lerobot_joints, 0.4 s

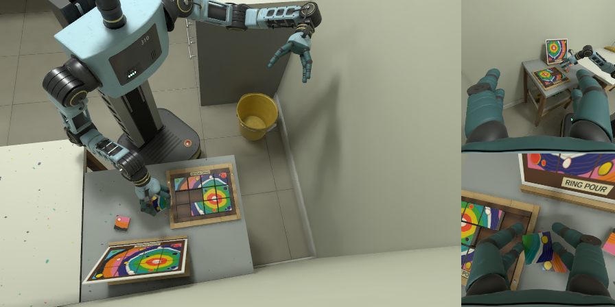R joints -14 11 2 131 0 -82 122, 446 -299 847, 57 -16 -81, -43 -90 -13, 41, tips 19 -29 131, 19 29 131, -19 31 131, -19 -31 132. L joints 33 49 5 81 -62 91 -144, 522 314 1130, 30 -93 -24, -94 -33 9, 112, tips 19 66 131, 19 -66 131, -19 -66 131, -19 66 131. Torso joints 693. Base. Camera 733 -339 1939, -19 32 -93, 77 64 6
{"right_j1.pos": -13.6, "right_j2.pos": 10.9, "right_j3.pos": 2.3, "right_j4.pos": 130.5, "right_j5.pos": -0.1, "right_j6.pos": -82.3, "right_j7.pos": 121.6, "right_grip.pos": 37, "right_thumb_x.pos": 18.6, "right_thumb_y.pos": -28.9, "right_thumb_z.pos": 130.9, "right_index_x.pos": 18.6, "right_index_y.pos": 28.6, "right_index_z.pos": 130.9, "right_middle_x.pos": -18.6, "right_middle_y.pos": 31.1, "right_middle_z.pos": 131.4, "right_ring_x.pos": -18.6, "right_ring_y.pos": -31.2, "right_ring_z.pos": 131.5, "left_j1.pos": 32.9, "left_j2.pos": 49.0, "left_j3.pos": 4.9, "left_j4.pos": 81.1, "left_j5.pos": -62.3, "left_j6.pos": 91.4, "left_j7.pos": -143.8, "left_grip.pos": 100, "left_thumb_x.pos": 18.6, "left_thumb_y.pos": 66.1, "left_thumb_z.pos": 131.0, "left_index_x.pos": 18.6, "left_index_y.pos": -66.1, "left_index_z.pos": 131.0, "left_middle_x.pos": -18.6, "left_middle_y.pos": -66.1, "left_middle_z.pos": 131.0, "left_ring_x.pos": -18.6, "left_ring_y.pos": 66.2, "left_ring_z.pos": 131.0, "t1.pos": 693.3, "forward.pos": 0.0, "left.pos": 0.0, "turn_left.pos": 0.0}

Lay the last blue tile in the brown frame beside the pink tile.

{"right_j1.pos": 4.7, "right_j2.pos": -6.1, "right_j3.pos": -15.5, "right_j4.pos": 110.4, "right_j5.pos": -31.2, "right_j6.pos": -89.5, "right_j7.pos": 148.0, "right_grip.pos": 37, "right_thumb_x.pos": 18.6, "right_thumb_y.pos": -29.5, "right_thumb_z.pos": 131.1, "right_index_x.pos": 18.6, "right_index_y.pos": 29.1, "right_index_z.pos": 130.7, "right_middle_x.pos": -18.6, "right_middle_y.pos": 18.1, "right_middle_z.pos": 128.5, "right_ring_x.pos": -18.6, "right_ring_y.pos": -18.0, "right_ring_z.pos": 128.3, "left_j1.pos": 32.8, "left_j2.pos": 49.0, "left_j3.pos": 5.1, "left_j4.pos": 81.4, "left_j5.pos": -62.2, "left_j6.pos": 91.4, "left_j7.pos": -143.7, "left_grip.pos": 100, "left_thumb_x.pos": 18.6, "left_thumb_y.pos": 66.1, "left_thumb_z.pos": 131.0, "left_index_x.pos": 18.6, "left_index_y.pos": -66.2, "left_index_z.pos": 131.0, "left_middle_x.pos": -18.6, "left_middle_y.pos": -66.2, "left_middle_z.pos": 131.0, "left_ring_x.pos": -18.6, "left_ring_y.pos": 66.2, "left_ring_z.pos": 131.0, "t1.pos": 693.0, "forward.pos": 0.1, "left.pos": 0.1, "turn_left.pos": 0.0}
